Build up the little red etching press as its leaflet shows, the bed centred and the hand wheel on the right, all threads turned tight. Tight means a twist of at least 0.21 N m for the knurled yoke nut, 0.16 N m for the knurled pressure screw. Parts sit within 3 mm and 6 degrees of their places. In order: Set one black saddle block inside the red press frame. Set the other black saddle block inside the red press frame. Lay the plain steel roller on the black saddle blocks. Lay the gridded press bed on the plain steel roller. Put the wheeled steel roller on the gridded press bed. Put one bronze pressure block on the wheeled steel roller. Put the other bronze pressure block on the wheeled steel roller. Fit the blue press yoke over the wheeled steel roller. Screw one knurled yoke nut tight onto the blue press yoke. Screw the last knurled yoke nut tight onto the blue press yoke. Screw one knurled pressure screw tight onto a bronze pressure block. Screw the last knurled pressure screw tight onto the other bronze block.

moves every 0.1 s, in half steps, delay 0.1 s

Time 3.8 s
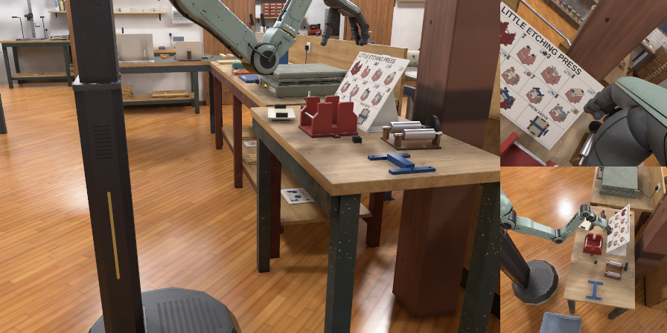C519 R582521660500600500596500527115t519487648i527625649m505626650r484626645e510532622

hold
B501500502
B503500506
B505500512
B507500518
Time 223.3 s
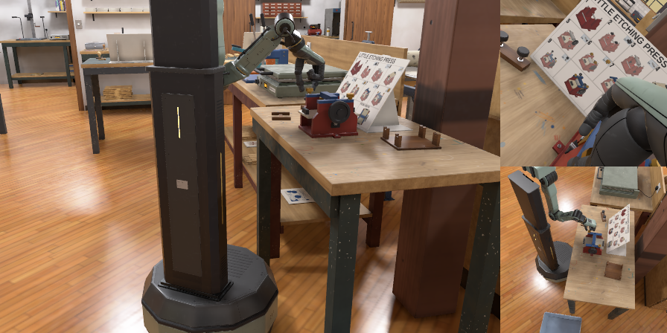C519 R554565685500600499589500545017t520531648i520581650m508552589r487548578e464558692

R510502423t499500500m500500501
R549502428i499499500
R571502451i497492499
R565502499i499487498
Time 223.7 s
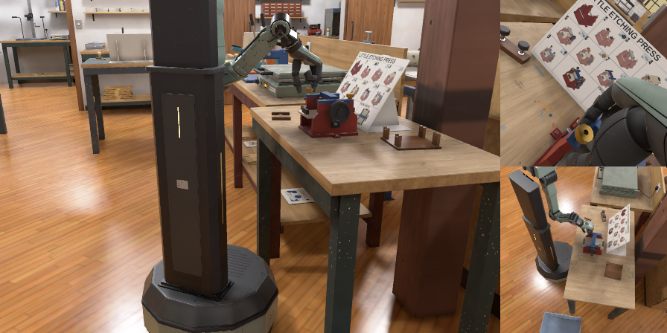C519 R558565673500600500589500546018t520532648i520585651m508552589r487548579e474558687

R529500552i500497499
R489498584i499506501
R452502573i498510502
R435502544t512508501i499504501
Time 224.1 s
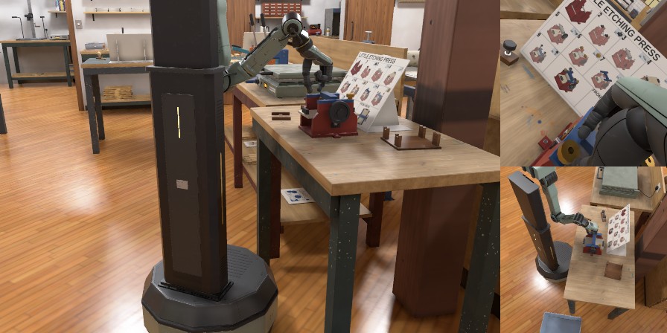C519 R561565682500600499589501545027t508520648i521579650m508552590r487548579e470558690

R445500489t509511499
R469500440t502503500i500499500
R511502421t499500500
R549502428
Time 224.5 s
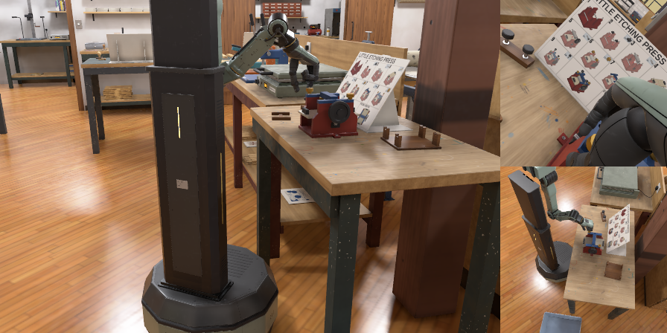C519 R551565679500600501589499546017t521532649i522584651m508552590r487548579e466558691

R571502451i497492499
R564502497i499488498
R529498552i500497499
R490498586i499506501
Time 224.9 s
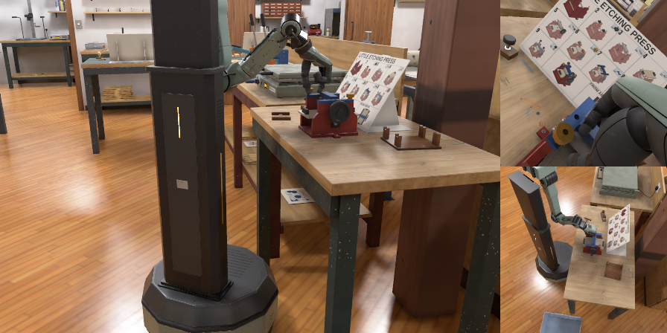C519 R564565674499600500589500545012t520532649i521573648m508552590r487548579e475558687

R452502573i498509502
R435502541t513509500i499504501
R445502489t509511499i500501500
R469502440t502502500
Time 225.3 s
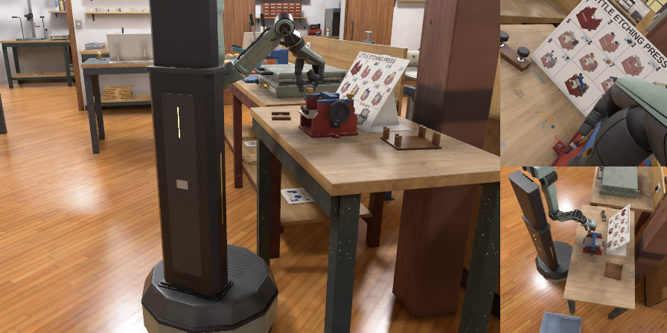C519 R554565686500600499589500545017t520531649i520582650m508552590r487548579e463558692

R511500421t499500500
R549500428t498499500
R571502451i496492499
R564502497i499488498
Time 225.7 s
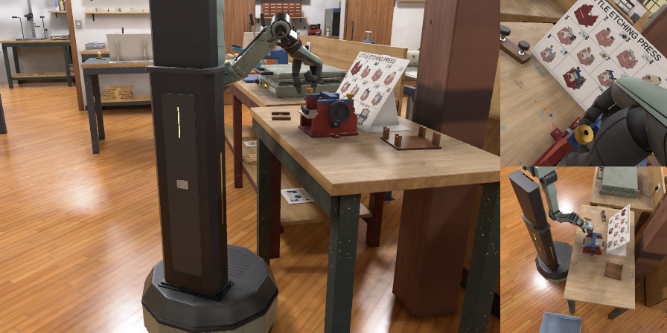C519 R558565673500600500589500546018t520532649i520586651m508552590r487548579e474558687

R529498552i500497499
R490498586i499506501
R454502575i498509502
R435502541t512508500i499504501
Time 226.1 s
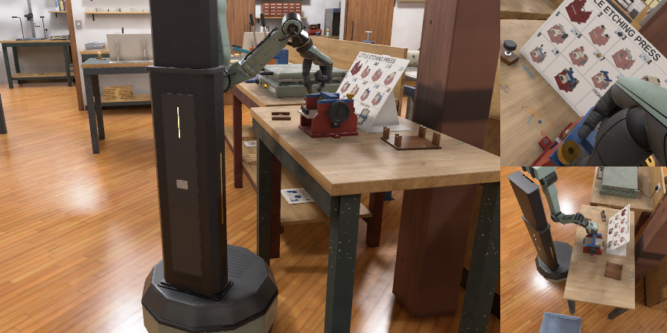C519 R561565682500600499589501545027t508520649i520579650m508552590r487548579e469558690

R446502486t509511499i500501500
R469502440t502503500
R510500423t499500500
R549500428
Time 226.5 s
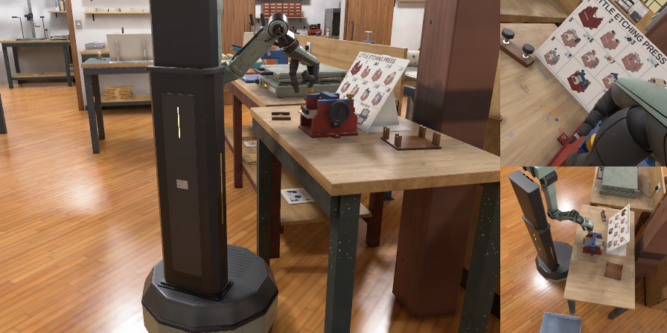C519 R551565679500600501589499546017t521532649i523584650m508552590r487548579e466558691

R573502453i496492499
R565502499i499487498
R529498549i500497500
R490498583i498506501
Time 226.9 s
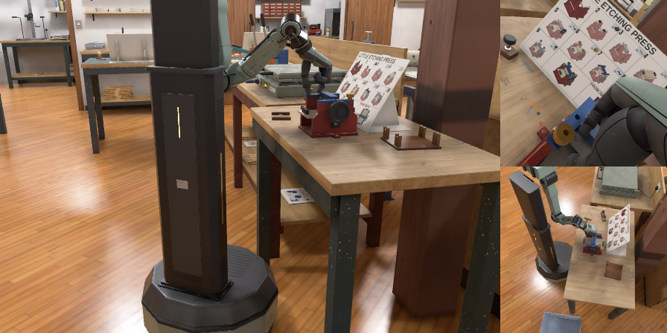C519 R564565674499600500589500545012t519531648i521572648m508552590r487548579e475558687

R454502575i498510502
R435502544t512508500
R444502488t509511499i500501500
R469502440t502503500
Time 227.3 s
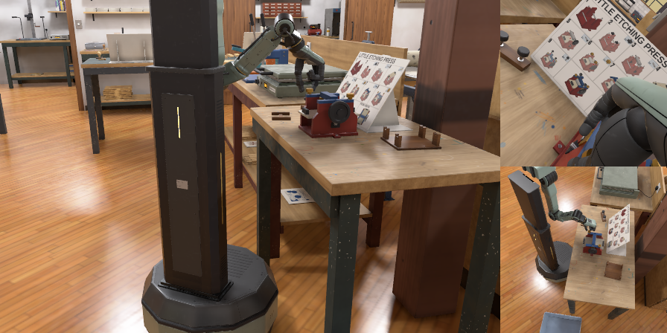C519 R554565686500600499589500545018t520530649i520582650m508552590r487548579e463558692

R511500421t499500500
R549500428
R573502450i497494499
R565502496i499487498
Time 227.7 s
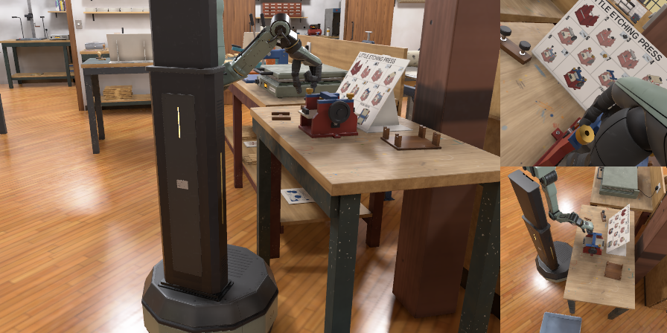C519 R558565673500600500589500546019t520531648i521586650m508552590r487548579e473558687

R531498550i499497500
R491498584i498506502
R454502575i498510503
R436502548t511508500
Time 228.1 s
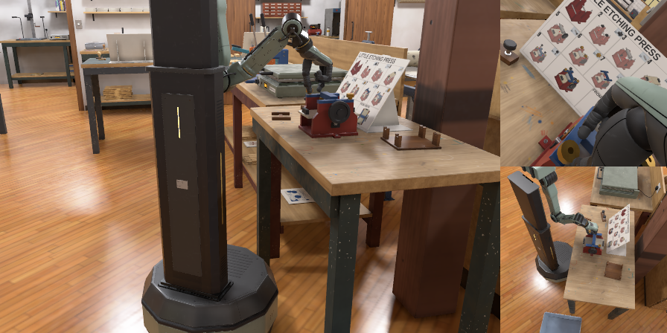C519 R561565682500600499589501545027t509520649i520579650m508552590r487548579e469558690

R457502521t508511500i500501500
Rt502503500
R500500497t499500500
hold
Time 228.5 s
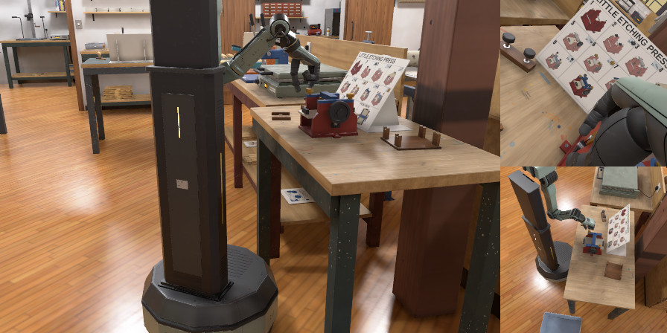C519 R553565687500600499589500545015t521533649i520581650m508552590r487548579e463558692

Rt499499500
hold
hold
R498500501
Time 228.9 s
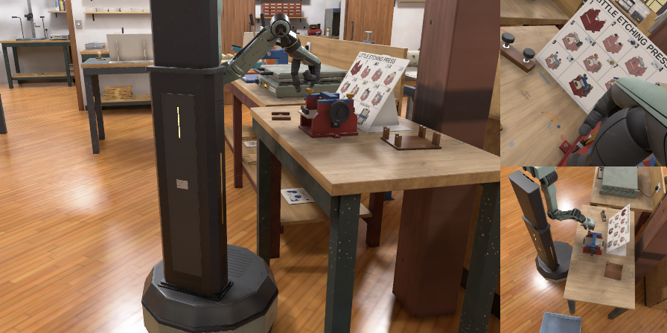C519 R554565687500600500589500545016t519531649i520581650m508552590r487548579e463558692

hold
hold
hold
R488500465
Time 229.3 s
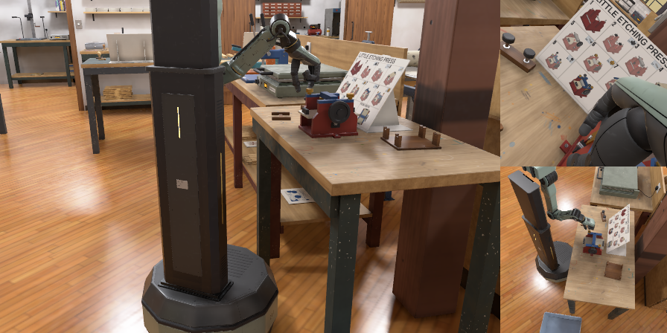C519 R554566687500600500589500545016t519531649i520581650m508552590r487548579e463558692

R483500432
R511500421
R546500431
R568502454i498491498
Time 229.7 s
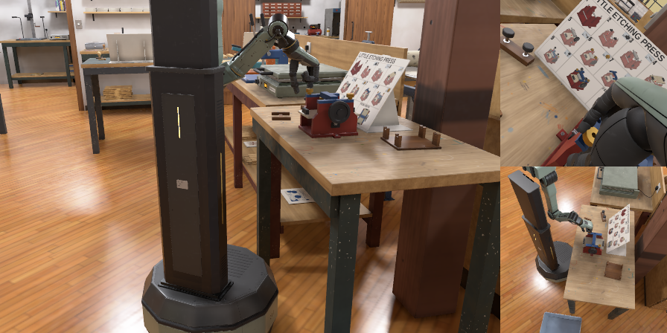C519 R554565677501600500589499546023t519531649i522594652m508552590r487548579e470558689

R564502500i499487498
R530500553i499497499
R490498586i498506501
R454502575i498512503
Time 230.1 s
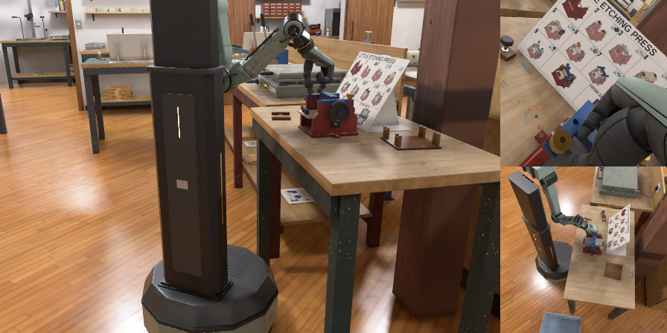C519 R563565678500600500589501545016t513528649i521574648m508552590r487548579e473558688

R435502544t512509500i499505501
R444502490t509511499i500501500
R467502441t502503500
R508500421t499500500
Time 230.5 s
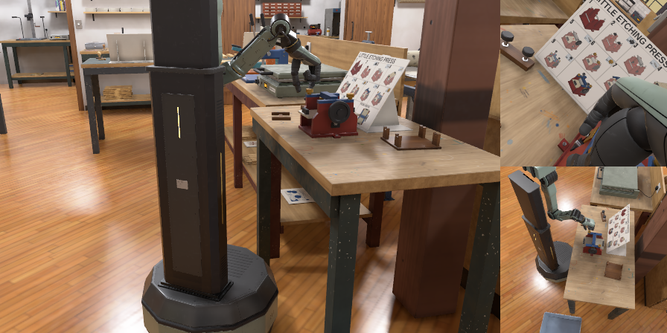C519 R552566683501600499589500545016t521532649i520581650m508552590r487548579e463558692

R547500430
R574502451i497495499
R568502496i498487498
R531498550i499496500
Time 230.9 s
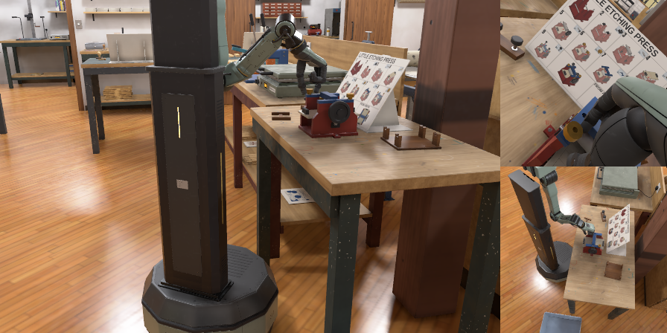C519 R562566673500600500589500546015t520532649i521579649m508552590r487548579e475558686

R489500584i498507502
R454504575i498511503
R435504544t511508500
R444502490t508510499i500501500
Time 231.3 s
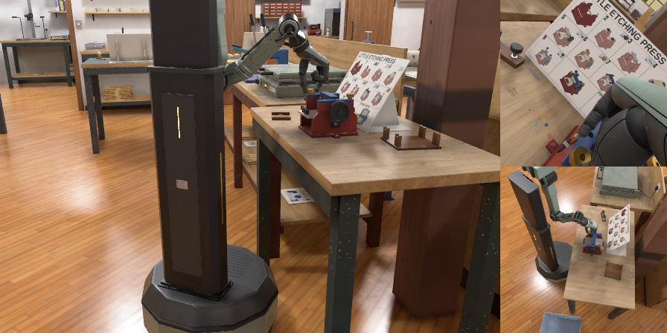C519 R557566685500600499589500545021t517527649i520581650m508552590r487548579e465558692

R469500443t502502500
R511500421t499500500
R549500428t499499500
R573502453i497494499
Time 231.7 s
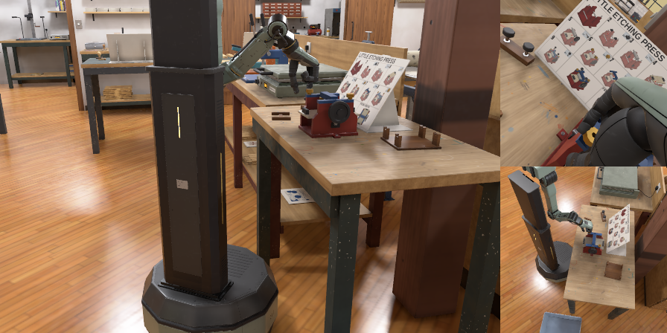C519 R553565677501600501588499547022t520531649i524593652m508552590r487548579e470558689

R565502496i499487498
R529500549i499497499
R491496584
R455500576i498513502
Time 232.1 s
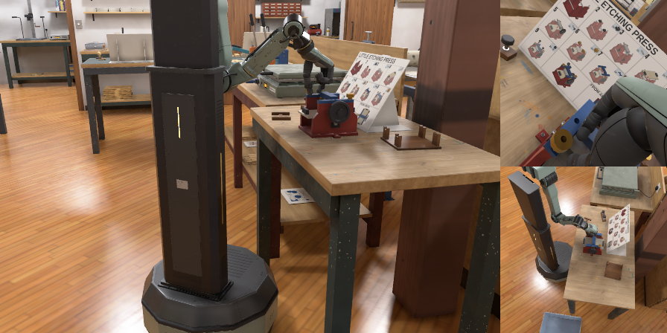C519 R563566678500600500589501545015t514529648i521573648m508552590r487548579e473558688

R432502546t514505501i499505501
R438500496t518512501i500501501
R466500445t504504500i500499500
R511500421t500501500
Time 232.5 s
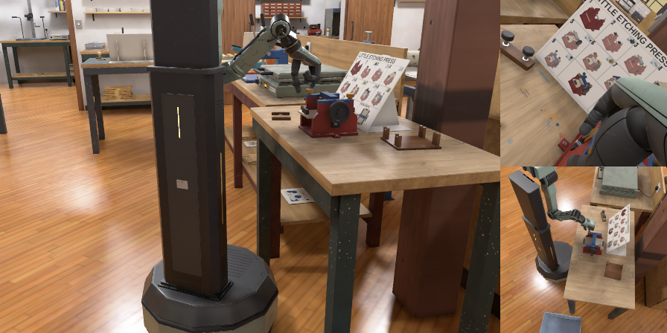C519 R551566683501600499589500545016t521532649i520582650m508552590r487548579e463558692

R550502427t498499500
R573502453
R565500496i499487498
R529498549i500497500
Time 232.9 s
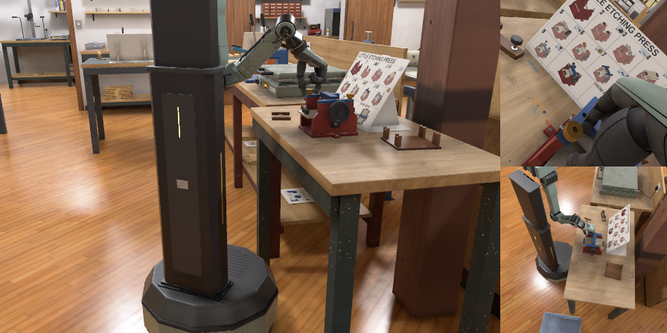C519 R562566673499600500589500546015t520531649i521578649m508552590r487548579e475558687

R491498584i498508502
R457502575i498512503
R439502545t513506501i499504501
R469500495t516512500
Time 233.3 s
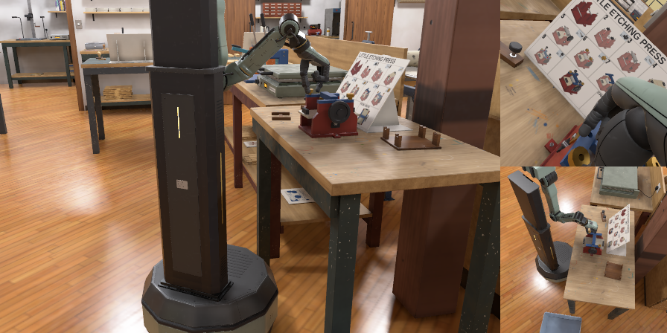C519 R558566685500600499589501545022t514526649i520582650m508552590r487548579e465558691

R509500452t504503500
R522500455t500500499
Rt498499500
R502500499
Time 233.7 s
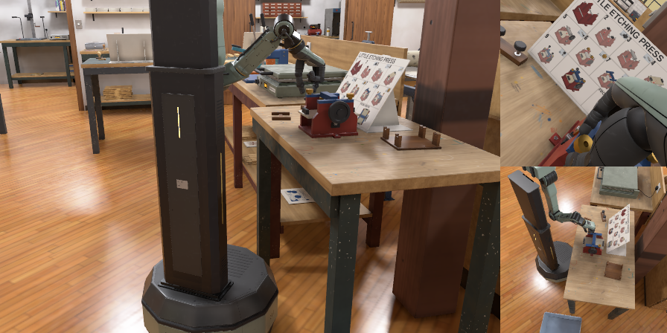C519 R558566679500600500589500545016t521532649i520582651m508552590r487548579e469558690

hold
hold
hold
hold
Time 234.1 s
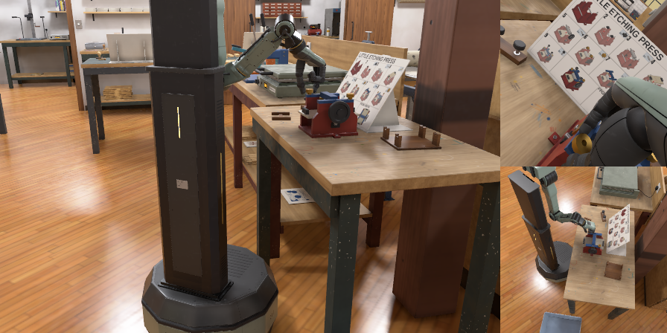C519 R557566679500600500589500545017t520531649i520582651m508552590r487548579e469558690

R504502499
hold
hold
hold
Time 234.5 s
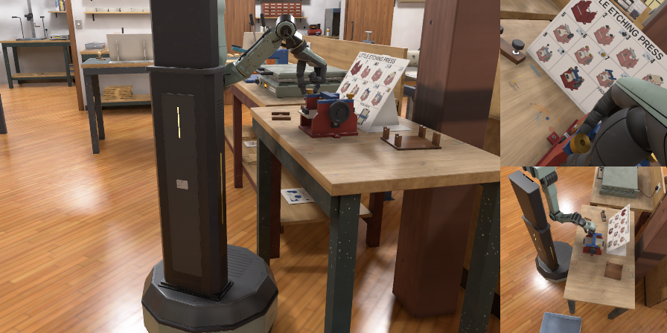C519 R558566679500600500589500545017t520531649i520582651m508552590r487548579e469558690

hold
Rt500504500i501494500
Rt500506500i501493500
Ri501492500
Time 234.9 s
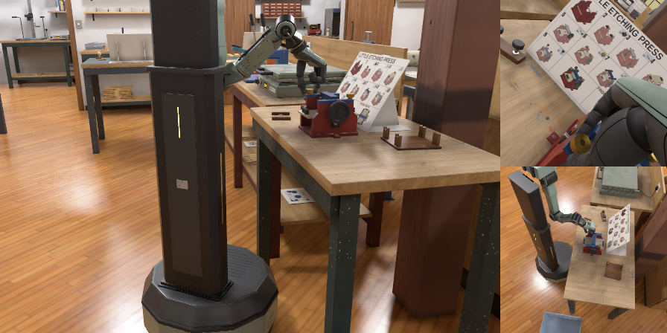C519 R558566679500600500589500545014t520533649i520579651m508552590r487548579e469558690

Rt500501499i501497499
R499500498t501510497i502487496m500500498r500500499
Rt502521493i504478492m500499496r500500496
Rt503528491i505471489
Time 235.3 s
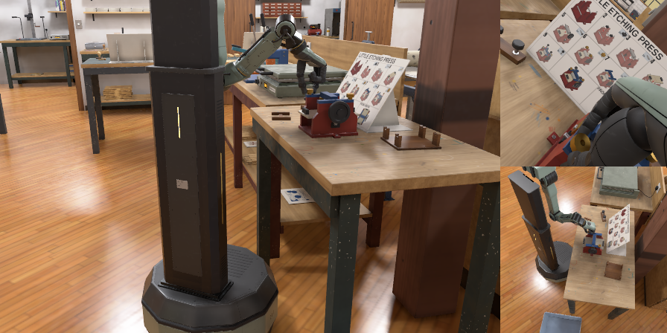C519 R558566679500600500589500545010t520535648i521576650m508552588r487548579e469558690

Rm500500496r500500496
Rt503526491m500500496r500500497
Rm500500496r500500497
Rm500500496r500501497
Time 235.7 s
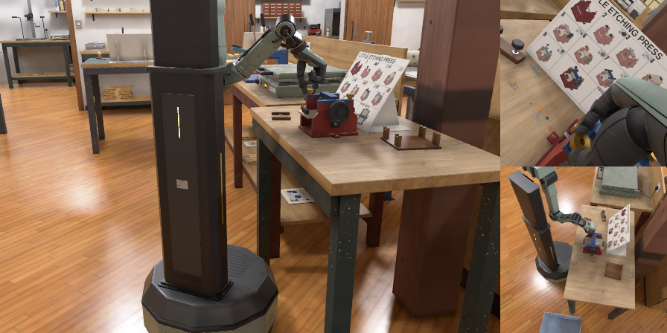C519 R558566678500600500589500545008t520537648i525575651m508552583r487548574e469558690

hold
Rt504525491m500500496r500501497
R498498501500508500500
R498498501500522500500m500501497r500501497
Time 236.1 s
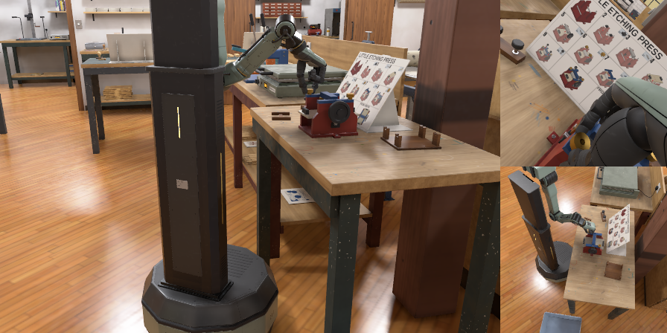C519 R558566678500600500590500544008t520537648i525575651m508552578r487550570e468558690

R498498501500530500500
R498498501500534500500
R500498500500536500500t508526491m500501499r500501499
R500498500499536498500
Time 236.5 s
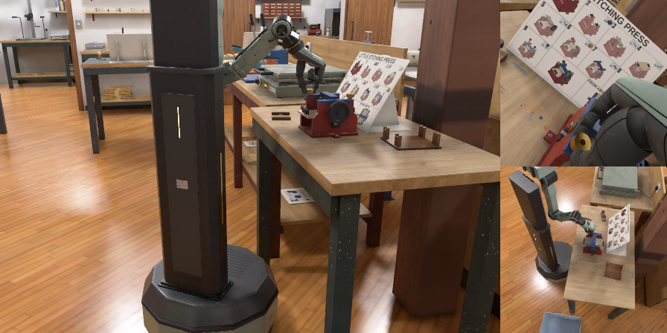C519 R558566679500600500597500522008t516537648i526575651m508553576r487551568e463558692

R502498499499536498500t511526491
R502498499500534500500
R500498497498534501500t513527491
R500498494497536500500
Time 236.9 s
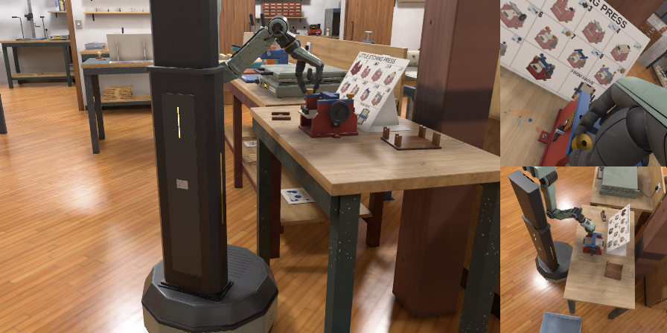C519 R558566679500600500600500497007t520537648i526573650m508554576r487551567e459558693

R500498494499528498500
R499498493500514500500
hold
hold
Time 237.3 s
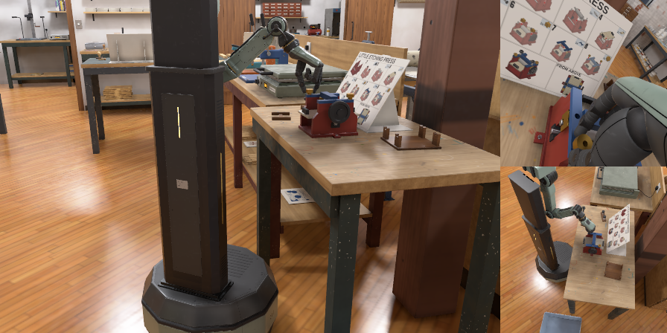C519 R558566680500600500598500481007t520537648i526573650m508554576r487551567e458558693

Rt508520494i499479492
Rt503507498i499493498
Rt500499500i501500500
Ri500501500
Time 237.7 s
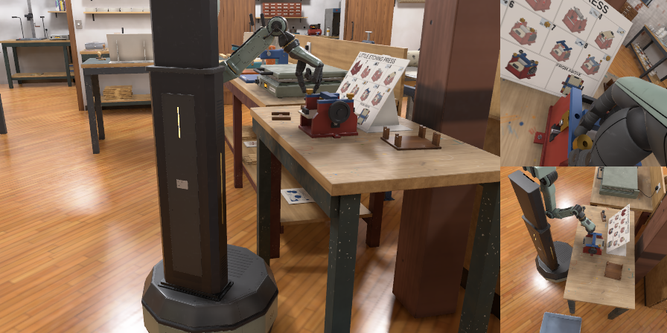C519 R558566680500600500598500481009t520536648i526574651m508554576r487551567e458558693

R499498493i500501500
Rt500500499
Rt500498499i500501499
Rt500496500i499504499m500499504r500499504
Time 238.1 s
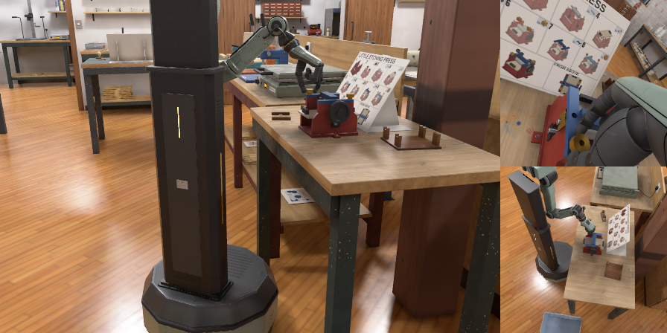C519 R558566678500600500598500480012t520534648i527577651m508554576r487551567e459558693

Ri497505499m500499507r500497507
Rt500498501i495504500m500500507r500497508
R498500501m500500507r500499507
Rt500501500i497500500m500500507r500500505
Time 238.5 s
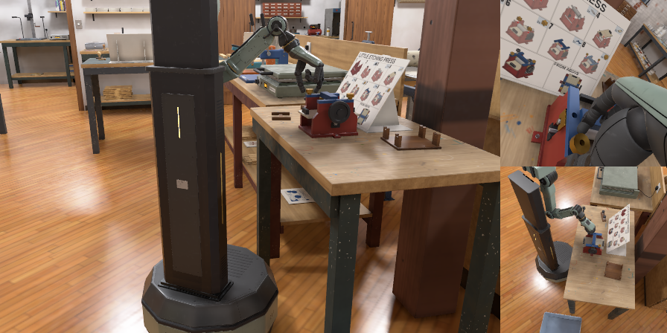C519 R558566679500600500598500480018t520530649i522582650m508553583r487548575e459558693

Rt500501500
Rr500500502
hold
hold
R498478501t500496500i499503500m500500501
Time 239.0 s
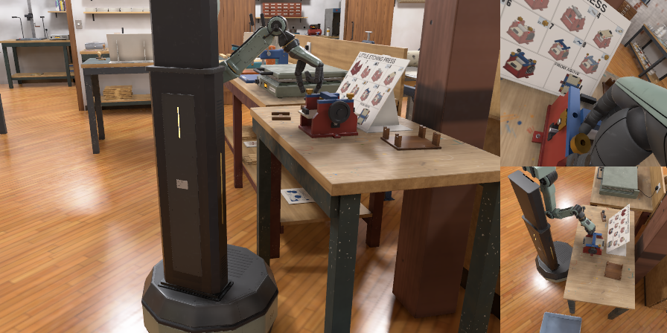C519 R558566679500600500598500481017t520531649i521582650m508553589r487548580e458558693

R500456506t500492500i499507500
R505442524500496500500t500491500i499509500
R514440549500490500500
R520464578500486500500t500497500
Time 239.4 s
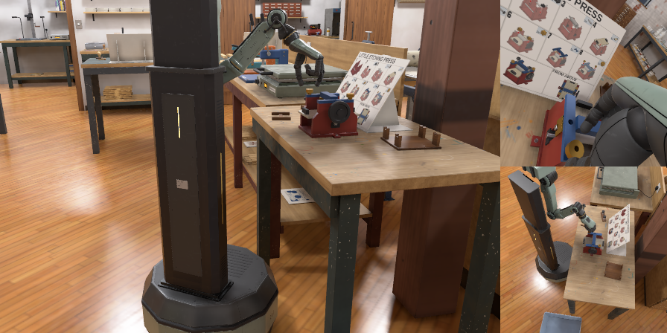C519 R558556682500600499598500483029t520523649i520590650m508553590r487548580e468558691

R524496601501484502500
R524518609501484502500
R525530611503482500500
R525536608503480500500
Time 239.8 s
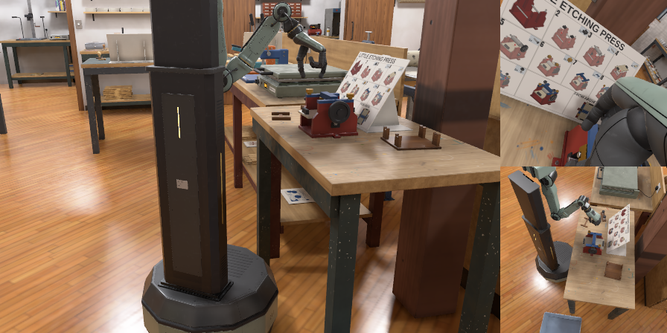C519 R564556704500600499600500494031t520522649i519591650m508553590r487548580e472558693

R525538608502478499500
R526538610503478497500
R525540608504480499500
R524542607503480500500
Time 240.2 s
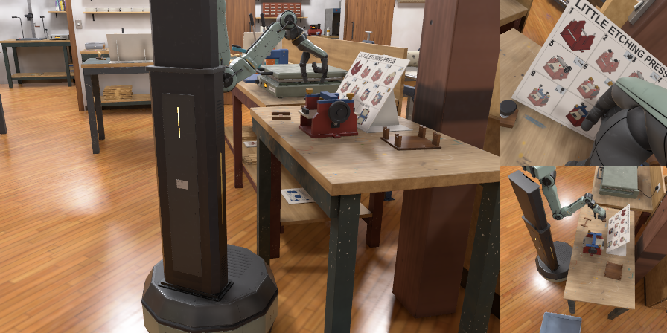C519 R569564728500600499600500510031t520522649i519591650m508553590r487548580e476558696

R525546605503480500500
R523552597504484499500
R520556584503488497500
R513554558503490497500
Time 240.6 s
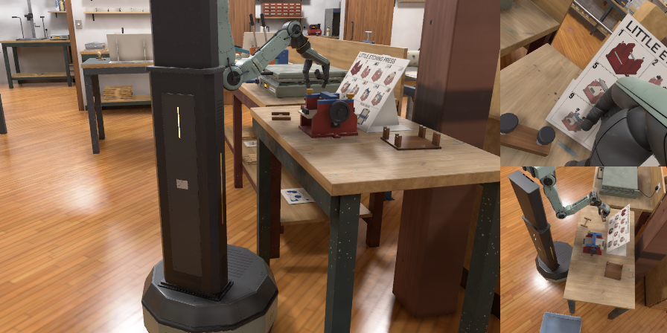C519 R575575749499600500597501523031t520522649i519591650m508553590r487548580e481557701

R507546529
R501528510503498500500
hold
hold
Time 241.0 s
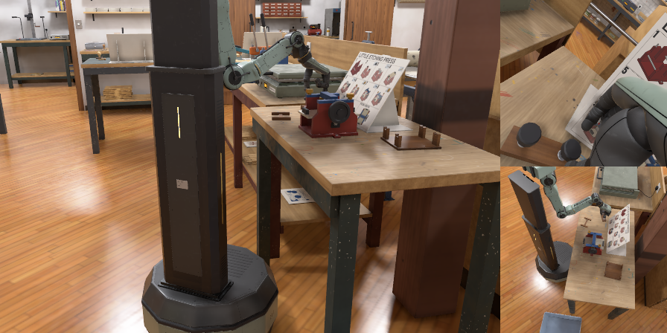C519 R576582756499600500596501526031t520522649i519591650m508553590r487548580e480557701

hold
hold
R502514499
R503528497500498497500
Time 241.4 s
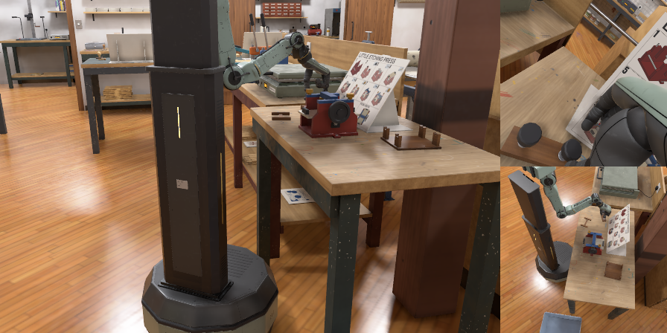C519 R576583756500600501596500526031t520522649i519591650m508553590r487548580e480557701

R502534499
R500532500
R500520500
hold
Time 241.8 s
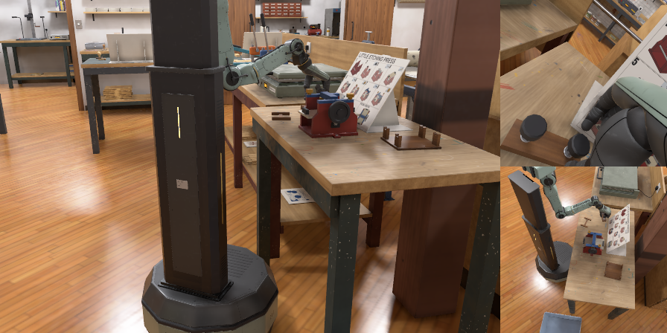C519 R576590755501600501596499527031t520522649i519591650m508553590r487548580e478557699

hold
Rt500503500i500498500
Rt500506500i500495500
Ri500495500
Rt500504500i500495500
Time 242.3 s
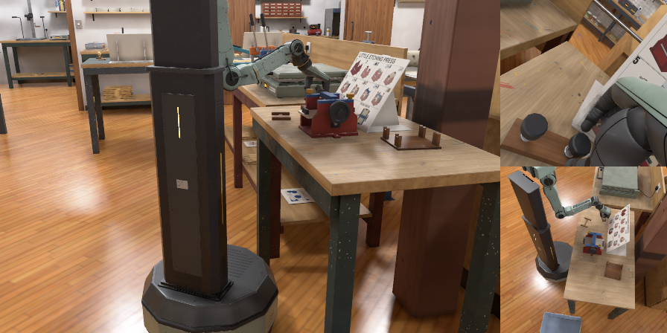C519 R576590755501600501596499527025t520526649i519587650m508553590r487548580e478557699

Rt500504500i501495500
Rt500504500i501495500
Rt500504500i501495500
Rt500504500i500495500
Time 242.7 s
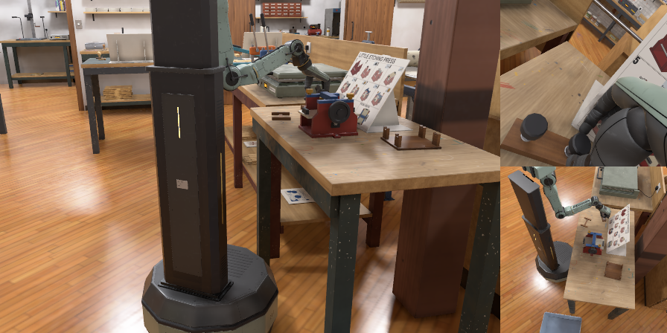C519 R576590755501600501596499527017t520531649i521581650m508553590r487548580e478557699

Rt500504500i500495500
Rt500501500i500499500
Rt500505499i501495499m500500499r500500499
Rt500509497i501491497m500499496r500500496
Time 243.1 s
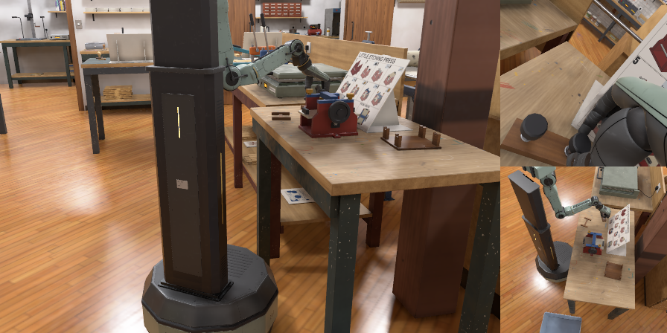C519 R576590755501600501596499527015t520532649i521580650m508553589r487548579e478557699

R500498500t500511497i501489497
R500488500t501511497m500500496r500500496
R500474497t501512497i502489497m500500496r500500497
R501458492m500500496r500500497
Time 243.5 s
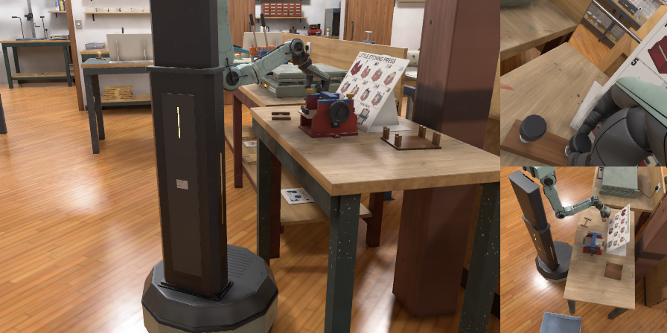C519 R576587755501600501596499527014t519533648i520578650m508552584r487548574e478557700

R499448480500498500500m500500496r500501497
R496440450498496501500
R494434420498494501500m500500496r500501497
R493438400498492501500
